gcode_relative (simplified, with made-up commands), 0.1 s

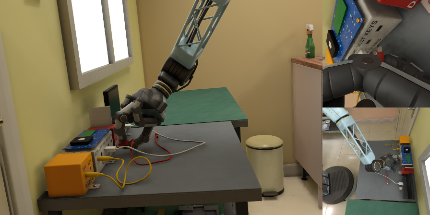R 907 -179 851, 73 22 -64, -58 -29 -76, 3, tips 0 -6 164, 30 -54 60, 0 20 174, -30 -55 59. Camera 1006 782 1126, -22 -96 -20, -97 24 -10

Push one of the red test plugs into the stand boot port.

G91 G1 X-2.9 Y0.7 Z-2.3 A-3.3 B2.7 C-0.1 S0.1
